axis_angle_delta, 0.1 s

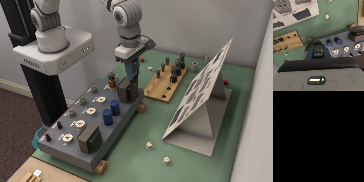R 667 -132 261, 1 1 -100, -7 -100 -1, 27. Base. Camera 1132 -745 795, -47 63 -62, 83 56 -6

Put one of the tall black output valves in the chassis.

position: -1.8 -5.5 0.9; rotation: -0.14 0.18 0.97 3.1; gripper: 0.1
